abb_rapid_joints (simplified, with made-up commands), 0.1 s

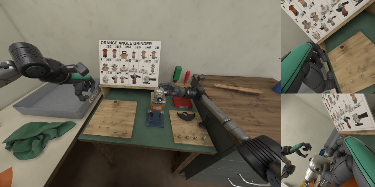R joints 51 31 -35 58 141 -81 1, 543 -114 209, -59 80 13, 80 59 0, 7, tips 18 31 107, 18 63 108, 6 43 74, -10 40 66, -22 39 59. L joints 67 70 -44 129 64 -84 47, 470 225 243, 0 0 -100, -100 9 0, 15, tips 17 -26 106, 17 -69 107, 6 -44 74, -10 -40 66, -21 -39 59. Torso joints 228. Base. Head 0 31. Camera 153 0 518, 77 0 -64, 0 -100 0
T_ROB_R: MoveAbsJ [51.5,31.2,-35.3,58.3,141.2,-81.0,1.4], v10, fine, tool0;
T_ROB_R: g_MoveTo 7.5;
T_ROB_R: Set_thumb [17.7,30.8,106.5];
T_ROB_R: Set_index [18.0,63.4,108.3];
T_ROB_R: Set_middle [5.8,43.1,73.9];
T_ROB_R: Set_ring [-10.0,40.3,65.5];
T_ROB_R: Set_little [-21.5,39.0,59.5];
T_ROB_L: MoveAbsJ [67.0,69.6,-44.2,128.8,64.4,-83.8,46.6], v10, fine, tool0;
T_ROB_L: g_MoveTo 15.4;
T_ROB_L: Set_thumb [17.3,-25.8,106.5];
T_ROB_L: Set_index [17.3,-68.6,107.3];
T_ROB_L: Set_middle [6.4,-43.8,74.1];
T_ROB_L: Set_ring [-9.9,-39.9,66.1];
T_ROB_L: Set_little [-21.2,-39.1,59.4];
Set_torso [227.5];
Set_base [0.0,0.0,0.0];
Set_head [0.0,31.4];

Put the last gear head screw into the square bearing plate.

T_ROB_R: MoveAbsJ [53.3,30.6,-35.2,54.7,141.0,-83.1,1.0], v150, fine, tool0;
T_ROB_R: g_MoveTo 7.6;
T_ROB_R: Set_thumb [17.7,30.7,106.7];
T_ROB_R: Set_index [18.0,63.3,108.2];
T_ROB_R: Set_middle [6.3,43.0,73.4];
T_ROB_R: Set_ring [-10.0,40.5,65.5];
T_ROB_R: Set_little [-21.3,38.9,59.5];
T_ROB_L: g_MoveTo 16.0;
T_ROB_L: Set_thumb [17.3,-25.3,106.0];
T_ROB_L: Set_middle [6.4,-43.8,74.0];
T_ROB_L: Set_ring [-10.0,-40.4,65.6];
T_ROB_L: Set_little [-21.0,-39.0,59.3];
Set_base [0.1,0.1,0.0];
